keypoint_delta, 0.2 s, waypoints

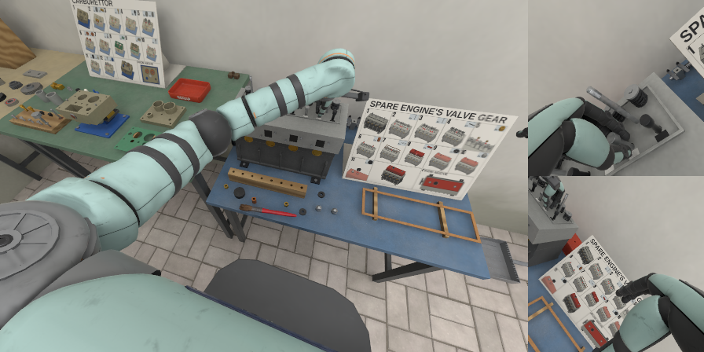R 447 270 206, 0 100 0, 13 0 99, 81, tips 13 -10 103, 18 89 104, 3 90 105. L 159 416 499, 0 100 0, -8 0 -100, 2, tips 13 -33 104, 21 -49 106, 5 -46 104. Base. Head 20 52. Camera 1388, -3 84 54, 100 3 0

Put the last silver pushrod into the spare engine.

R500500500500500501500500501t500500500i500500500m500500500 L499469496499499484502499516t500508500i500495499m500492501 B500500500
